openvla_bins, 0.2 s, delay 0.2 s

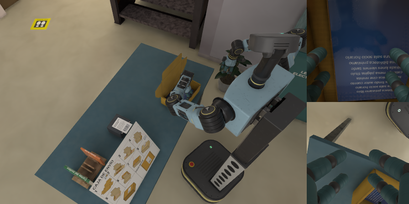R 494 -223 1478, -3 47 88, -10 88 -47, 28, tips 19 -22 131, 19 22 131, -19 22 131, -19 -21 131. L 214 -54 1565, -2 50 87, -79 -53 29, 79, tips 18 48 131, 19 -47 131, -19 -48 131, -19 47 131. Base. Camera 2121, -4 -54 -84

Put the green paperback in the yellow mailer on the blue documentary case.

128 128 128 128 128 128 64 128 128 128 128 128 128 128 128 128 128 128 128 127 129 131 130 125 130 209 128 130 128 128 126 128 128 126 128 128 130 128 128 128 128
